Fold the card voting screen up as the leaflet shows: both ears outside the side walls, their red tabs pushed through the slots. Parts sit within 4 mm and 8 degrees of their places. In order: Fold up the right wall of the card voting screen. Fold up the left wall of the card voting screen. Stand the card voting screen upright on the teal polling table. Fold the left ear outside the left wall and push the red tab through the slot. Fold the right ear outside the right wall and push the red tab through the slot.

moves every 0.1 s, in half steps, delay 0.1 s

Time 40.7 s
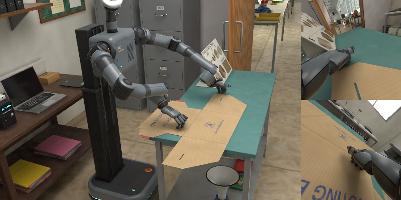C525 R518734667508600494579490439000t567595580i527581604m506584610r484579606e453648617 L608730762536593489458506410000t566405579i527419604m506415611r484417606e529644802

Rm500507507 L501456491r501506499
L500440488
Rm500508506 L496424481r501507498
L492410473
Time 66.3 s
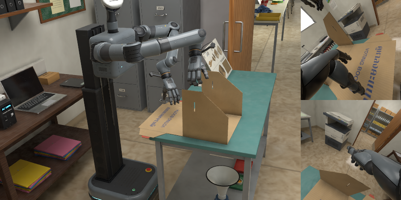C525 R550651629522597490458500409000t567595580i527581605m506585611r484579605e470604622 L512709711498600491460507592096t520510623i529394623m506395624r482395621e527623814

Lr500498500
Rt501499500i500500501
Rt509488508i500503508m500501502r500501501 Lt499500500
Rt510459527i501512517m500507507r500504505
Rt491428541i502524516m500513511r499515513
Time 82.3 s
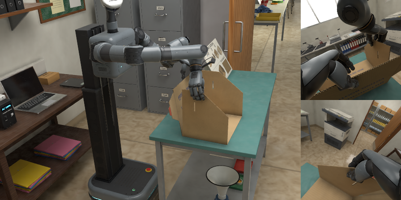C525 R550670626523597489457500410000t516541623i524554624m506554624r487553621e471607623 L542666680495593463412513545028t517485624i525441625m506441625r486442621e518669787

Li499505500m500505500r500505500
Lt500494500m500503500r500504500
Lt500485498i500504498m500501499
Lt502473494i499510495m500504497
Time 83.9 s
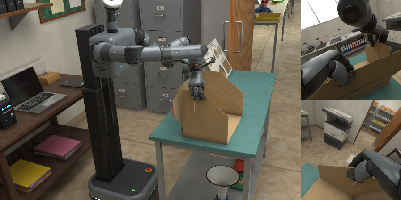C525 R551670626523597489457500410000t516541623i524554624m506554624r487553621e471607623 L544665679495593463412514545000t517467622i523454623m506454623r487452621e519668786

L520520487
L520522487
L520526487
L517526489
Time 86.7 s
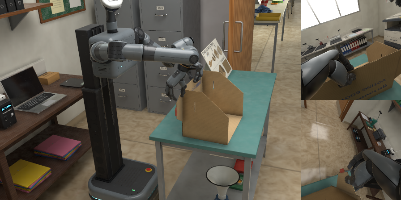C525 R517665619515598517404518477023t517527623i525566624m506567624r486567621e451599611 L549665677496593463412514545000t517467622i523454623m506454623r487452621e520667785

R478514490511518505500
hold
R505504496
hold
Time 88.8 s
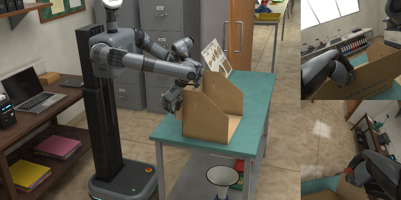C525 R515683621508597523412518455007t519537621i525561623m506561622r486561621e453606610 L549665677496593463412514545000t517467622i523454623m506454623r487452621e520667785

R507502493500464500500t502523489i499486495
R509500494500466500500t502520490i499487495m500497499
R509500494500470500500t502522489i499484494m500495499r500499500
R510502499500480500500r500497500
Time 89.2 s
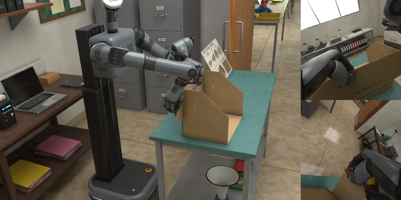C525 R516684621502597524424517437000t519542619i525559623m506556621r486561621e453605610 L549665677496593462412514545000t518467622i523454623m506454623r487452621e520668785

R511502502t502522490i499483494m500496500r500496500
R511502498500508500500t501519492r500496500
R511502491502520501500t501515494i499485495
R509502475502530501500t501510496i499489496m500498500
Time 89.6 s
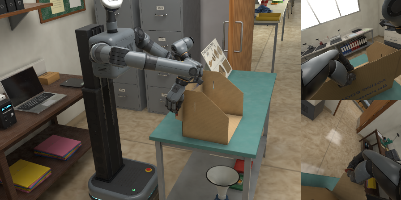C525 R518683621502597524423517438000t518544620i525559624m506555622r487556621e455605611 L549665677496593463412514545000t518467622i523454623m506454623r487452621e520667785

R508504462500534500500t501505498i499492497m500500501
R500504452500536500500t501503499i500496499m500502501
R488504449500536500500t502503499i500500501m500504501e488500492
R475504462502536501500t502501500i500501501m500502501r500498500
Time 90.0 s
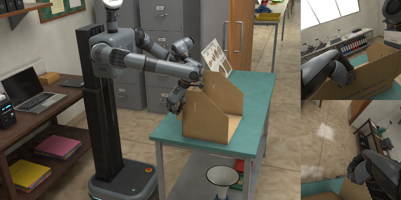C525 R518683614507597523412517457000t518542621i524554622m506555623r487556621e455607611 L549665677496593462412514545000t518467622i523454623m506454623r487452621e520668785

R468502484500536500500t499492503i500505502m500504502r500504500
R468502505500536500500
R475502520502534501500
R502504526502532501500i500501500r500502500
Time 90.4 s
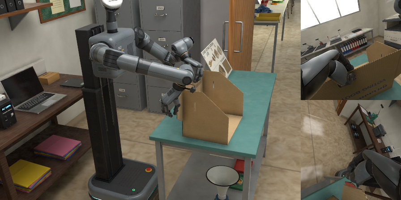C525 R510683613514597520403518485008t517535623i525560625m506560625r486559621e447606607 L549665677496593463412514545000t517467622i523454623m506454623r487452621e520667785

R527504525502528501500t500497500i500502500m500502500r500502500
R534504520501518503500r500502500
R531504515
R522504514t498496500
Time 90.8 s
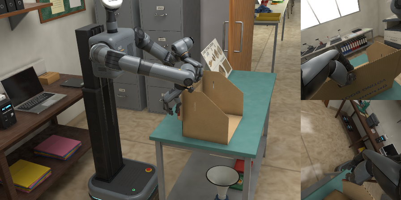C525 R515683618516597517401517499010t519535623i525561625m506561625r486561621e451608609 L549665677496593463412514545000t517467622i523454623m506454623r487452621e520667785

R513504516t497500501i500497500m500497500r500496500
R511504519t497501501i499494500m500495500r501494500 L507526497
R512504522m500495500
R513504520t495498502i499494500m500495500r501494500
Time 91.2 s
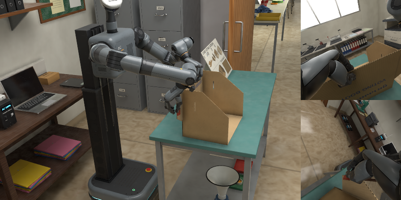C525 R515683620516597517401517499000t522544621i524558625m506557625r487556621e452608609 L549665677496593463412514545000t517467622i523454623m506454623r487452621e520667785

R515504517503498499500t494496503i499493500m500495500r500495500
R514504512t495498502m500497500
Rt497502499i499493498m500497499r500495499
Rt501517492i499486494m500494496
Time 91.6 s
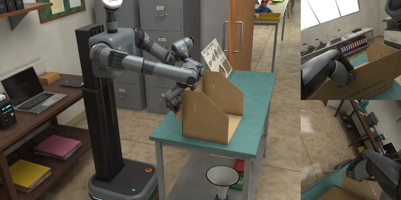C525 R516683622517597518401517499000t519541624i524555626m506555626r487551621e453609610 L549665677496593463412514545000t517467622i523454623m506454623r487452621e520667785

Rt503529484i498480490m500490494
R508504503t504532482i498479489m500489494r500499500
Rt504530483i498477489m500488495r500499500
hold
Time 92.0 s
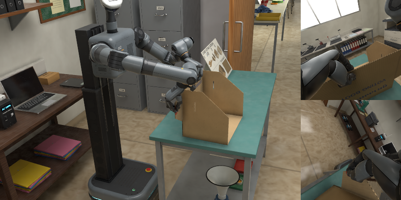C525 R516683622516597518401517499000t518545622i524554625m506554625r487548621e453609610 L549665677496593463412514545000t517467622i523454623m506454623r487452621e520667785

R508502503500500500500m500488494
Ri498477488
Rt504530483
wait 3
R506502502t503523488i499482492m500491495
R506504499t501508497i499494498m500497499
R503504492t500499500i500501500m500501500r500501500
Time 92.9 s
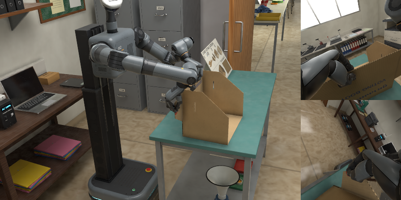C525 R516683622516597517401517499000t518545622i524554625m506555625r487548621e453609610 L549665677496593463412514545000t517467622i523454623m506454623r487452621e520667785

R502504482t500499500i500501500m500501500r500502500
R498506470t500499500i500502500m500502500r500503500
R491506463t500499500i500502500m500502500r500503500
R488504461t500495500i501506500m500505500r499507500
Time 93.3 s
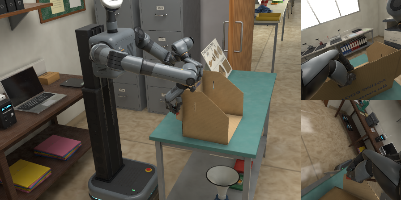C525 R516683618517597518401517499000t518542622i524556626m506556625r487550620e452609609 L549665677496593462412514545000t518467622i523454623m506454623r487452621e520667785

R482502462t500491500i501508499m500506499r499513500
R478502464t499491501i501506500
R487502477t499493501i500503500m500503500
Ri500501500
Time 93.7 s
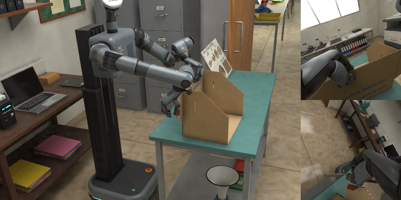C525 R510683611517597518402517499013t517533623i525563625m506563624r486563620e446608607 L549665677496593463412514545000t517467622i523454623m506454623r487452621e520667785

R504504498
Rt500499500
R505498496t500497500i500502500m500502500r500502500
R507466500t500492500i501507500m500507500r499507500
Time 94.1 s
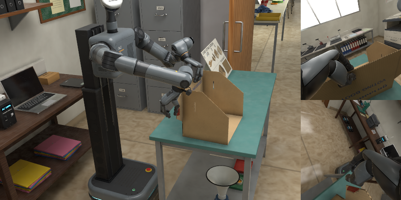C525 R510683611517597518401517499016t517531623i525564625m506563625r486564620e446608607 L549665677496593463412514545000t518467622i523454623m506454623r487452621e520667785

R512434508500498500500t500487500i501512500m500512500r499511500
R520430525491492499500t500483500i502516500m500515500r499512501
R530444541482484498500t500482500i502518500m500517500r499514501
R539454554477480499500t500481500i502518500m500518500r499516501e535464523
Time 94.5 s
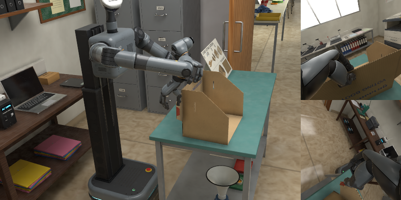C525 R513669616517598512402518492049t517514624i527580625m506579625r485577621e447602608 L549665677496593463412514545000t518467622i523454623m506454623r487452621e520667785

R540458560477478499500t500481500i502518500m500519500r498517500
R539460561477478499500r499516499
R537464563477478499500e545464537
R536466565477478499500e547450548
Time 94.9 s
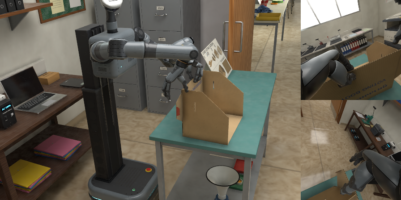C525 R521660629518598498405516473086t517495624i528598625m506598625r483597621e457594615 L549665677496593463412514545000t518467622i523454623m506454623r487452621e520667785

R535470564478480497500e544446553
R523484537487488498500e527466535
R511498509
L505526496
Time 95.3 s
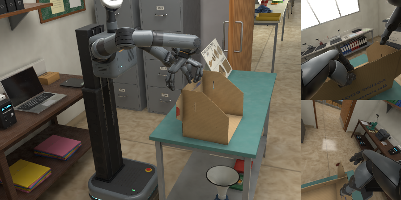C525 R525655637519597488409514462087t517495624i528598625m506598625r483598621e463587622 L549665677496593462412514545000t518467622i523454623m506454623r487452621e520667785

hold
hold
hold
L511526495e492510497
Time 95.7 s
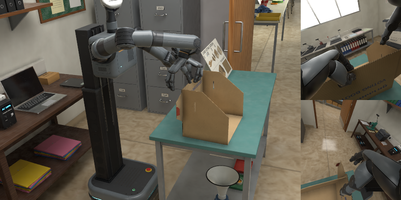C525 R525655637519597489408514462087t517495624i528598625m506598625r483598621e463587622 L549665677496593462412514545000t518467622i523454623m506454623r487452621e520667785

L515526491
hold
hold
hold
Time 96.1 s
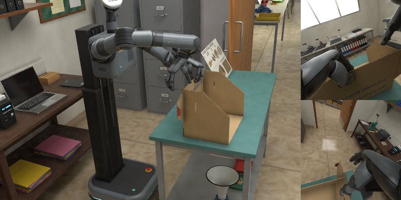C525 R525655637519597489408514462087t517495624i528598625m506598625r483598621e462587622 L550665676496593463412514545000t518467622i523454623m506454623r487452621e520668784

R509540494
R511576491
R512594489
R512586489
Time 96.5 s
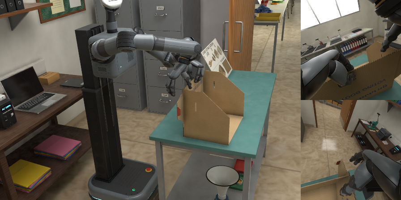C525 R526668636519597489408514462087t517495624i528598625m506598625r483598621e465593622 L550665676496593463412514545000t517467622i523454623m506454623r487452621e520668784

R507556493500486500500
R503524492500472500500
R500506493500464500500
R501502491500464500500
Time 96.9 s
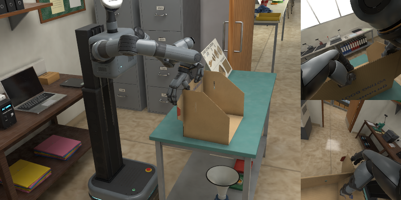C525 R526675635521597492416514447087t517495624i528598625m506598625r483598621e465594621 L550665676496593463412514545000t517467622i523454623m506454623r487452621e520668784

R507502490500464500500
R511504491502466501500e488486497
R513504492500466500500t499501500
R514504490500466500500
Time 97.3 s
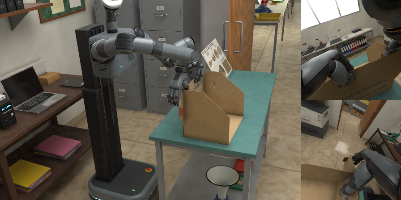C525 R527674634522598497430514430088t518494624i528598625m506598625r483598621e463592620 L550665676496593463412514545000t518467622i523454623m506454623r487452621e520668784

R515504491500466500500
R516504494500466500500t498501500
R518504495498466499500i500500499
R518504498499468497500t498504500i500501499m500498499r500496500
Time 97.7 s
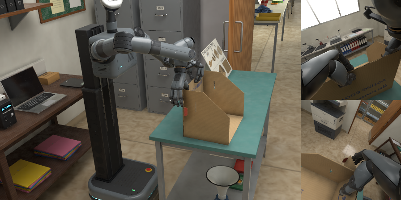C525 R529674633521598503452513413086t518495624i528598625m506598625r483598621e460591619 L550665676496593463412514545000t517467622i523454623m506454623r487452621e520668784

R520504499501470498500t499506500m500496500r501494500
R522504500500474500500m500495500
R526504498497490501500t499504500m500495500r501494500
R532506495497508501500t499504500i500500501m500495500r501494500
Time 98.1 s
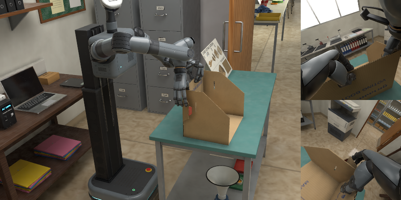C525 R532675634521598507466514407079t518501624i528599624m506594625r483593621e459590618 L550665676496593463412514545000t517467622i523454623m506454623r487452621e520668784

R534506492497518501500t499504500m500495500r501494500
R530506491497520501500t500504500m500495500r500495500
R522504493t500504500i500499500m500495500r500495500
R512504496500504500500t500504500m500495500r500495500
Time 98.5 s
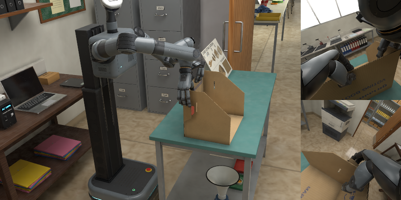C525 R537675632521598502455512412072t517506624i528600625m506588625r484586621e464592621 L550665676496593463412514545000t518467622i523454623m506454623r487452621e520668784

Rm500495500r500495500
Rt500503500m500501500r500495500
Rt500503500m500501500r500495500
Rt500503500r500495500
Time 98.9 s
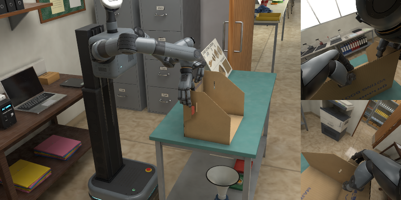C525 R537675632521598502454512412068t517510624i528600624m506587625r485579621e465593622 L550665676496593463412514545000t518467622i523454623m506454623r487452621e520668784

Rt500503500r500495500
Rt500503500r500495500
Rt500503500r500495500
Rt500503500r500495500
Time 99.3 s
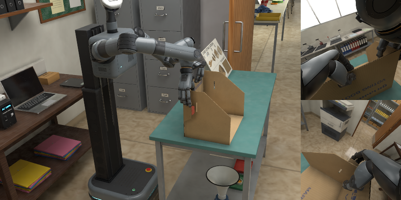C525 R537675632521598502454512412065t517513624i529600624m506587625r485574621e465593622 L550665676496593463412514545000t518467622i523454623m506454623r487452621e520668784

Rt500503500r500501500
Rt500503500r500501500
Rt500503500
Rt500503500
hold
Rt500503500
hold
Rt500502500
Rt500502500
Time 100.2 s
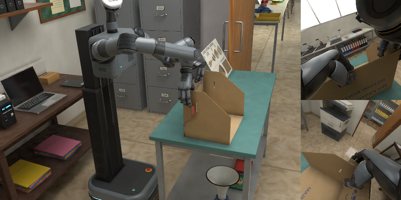C525 R537675632521598502454512412057t517520624i529601624m506587625r485574621e465593622 L550665676496593463412514545000t518467622i523454623m506454623r487452621e520668784

Rt500502500
Rt500502500
Rt500502500
Rt500502500
Rt500502500
Rt500502500
Rt500502500
Rt500503500
hold
Rt500502500
Rt499503500
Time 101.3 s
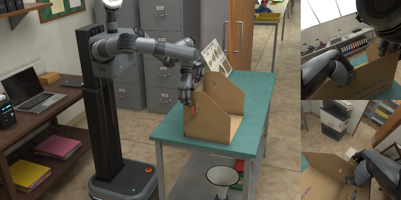C525 R537675632521598502454512412051t517526624i529601624m506587625r485574621e465593622 L550665676496593462412514545000t518467622i523454623m506454623r487452621e520668784

hold
Rt500503500
hold
Rt500502500
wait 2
Rt500503500
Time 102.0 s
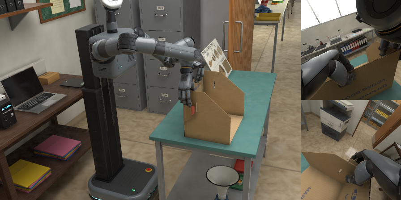C525 R537675632521598502454512412047t517530624i529601624m506587625r485574621e465593622 L550665676496593462412514545000t518467622i523454623m506454623r487452621e520668784

hold
hold
Rt500503500
hold
Rt500503500
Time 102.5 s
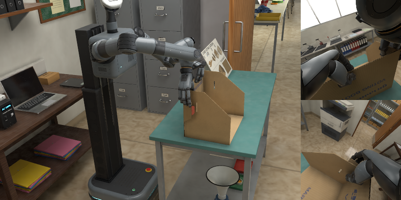C525 R537675632521598502454512412043t517534624i529601624m506587625r485574621e465593622 L550665676496593462412514545000t518467622i523454623m506454623r487452621e520668784

Rt500503500
Rt500503500
Rt500503500
Rt500503500
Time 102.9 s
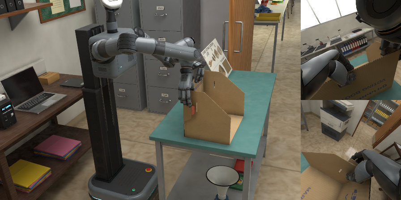C525 R537675632521598502454512412040t517537624i529601624m506587625r485574621e465593622 L550665676496593462412514545000t518467622i523454623m506454623r487452621e520668784

Rt500503500
Rt500504500
Rt500502499i500496501m500499500r499511500
Rt502515493i499488502m500495499r499514500
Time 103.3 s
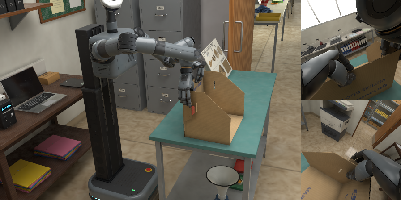C525 R537675632521598502454512412037t517541624i529600624m506587625r485575621e465593622 L550665676496593462412514545000t518467622i523454623m506454623r487452621e520668784

Rt504526486i498480503m500490499
Rt505530482i498476501m500489498
Rt503522488i499485501m500493499r500499500
Rt504521487i500490500m500494499r500494500
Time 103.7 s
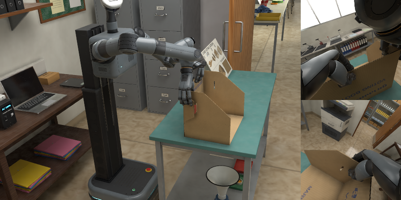C525 R538676634521598503455512411011t517553618i527582626m506578623r484587621e466593622 L550665676496592462412514545000t518467622i523454623m506454623r487452621e520668784

Rt504519489i500496500
Rt504520489i500494499m500494499r500495500
R498500489i500495499r500502500
Rt505523489i500490497m500489498r500495499
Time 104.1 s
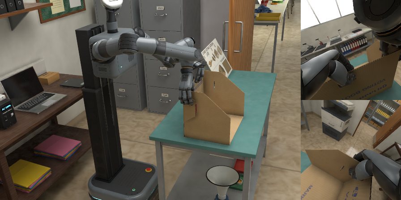C525 R538675634521598503455513411008t517554618i526579626m506576623r484581621e466593622 L550665676496592462412514545000t518467622i523454623m506454623r487452621e520668783

Rt505526488
Ri500493498m500490498
Rt505526486i500495499m500490498r500496500
Rt505526485i500494499m500489497r500496500
